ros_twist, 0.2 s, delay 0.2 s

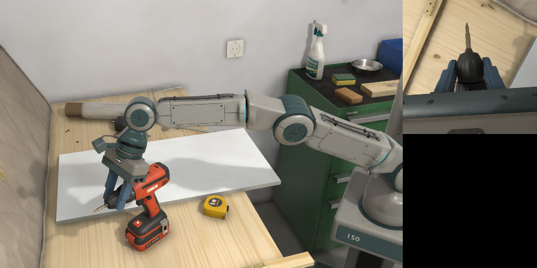R 555 -590 189, 39 -16 -91, -24 -97 7, 39. Camera 1103 -43 830, -74 -42 -52, -49 87 0

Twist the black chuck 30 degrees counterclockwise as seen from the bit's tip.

twist: {linear: {x: 0.001, y: 0.002, z: 0.000}, angular: {x: -0.02, y: 0.00, z: -0.01}}
gripper: {position: 0.062}
